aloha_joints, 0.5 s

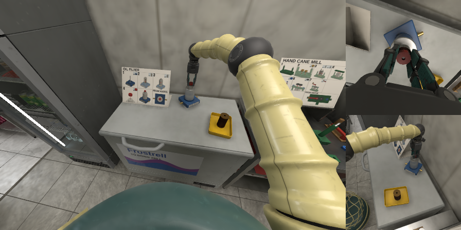R joints 114 -10 26 43 -20 -74 22, 973 83 197, -1 1 -100, 7 -100 -1, 30. Torso joints 666. Camera 129 19 657, 69 17 -70, 24 -97 0
[1.989, -0.175, 0.462, 0.744, -0.357, -1.294, 0.388, 0.27, 0.666]

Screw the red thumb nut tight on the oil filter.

[1.993, -0.199, 0.411, 0.733, -0.313, -1.295, 0.816, 0.18, 0.666]
